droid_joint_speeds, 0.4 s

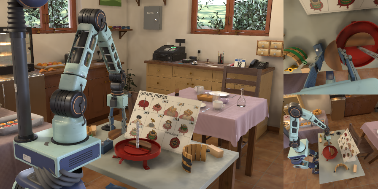R joints -10 23 3 123 -2 35 5, 419 87 131, 0 0 -100, 17 -98 0, 57. Torso joints 328. Base. Camera -727 -914 674, 78 58 -23, 60 -80 1

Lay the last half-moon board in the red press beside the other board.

[0.37, -0.15, 0.25, 0.23, -0.14, -0.07, -1.12, 0.68, 0.000, 0.000, 0.000, 0.000]
